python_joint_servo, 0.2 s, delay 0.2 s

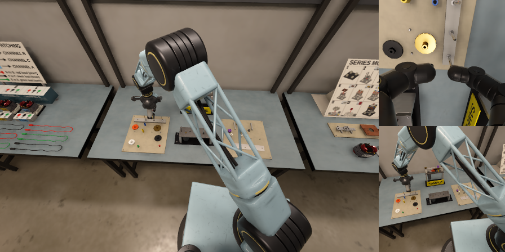R joints -48 51 -2 84 0 42 39, 611 556 1000, 5 1 -100, 99 12 5, 15, tips 0 -21 158, 30 124 157, 0 18 160, -30 123 158. Torso joints 651. Base. Camera 11 216 1791, 56 10 -82, 17 -99 0
arm.servo_j([-0.830, 0.889, -0.042, 1.469, -0.002, 0.742, 0.680])
arm.gripper.move(0.015)
arm.move_thumb(0.000, -0.021, 0.158)
arm.move_index(0.030, 0.124, 0.157)
arm.move_middle(0.000, 0.018, 0.160)
arm.move_ring(-0.030, 0.123, 0.158)
torso.move(0.651)
base.move(0.000, 0.000, 0.000)

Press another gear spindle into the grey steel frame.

arm.servo_j([-0.878, 1.053, -0.043, 1.201, 0.001, 0.847, 0.731])
arm.move_thumb(0.000, -0.020, 0.157)
arm.move_ring(-0.030, 0.126, 0.156)
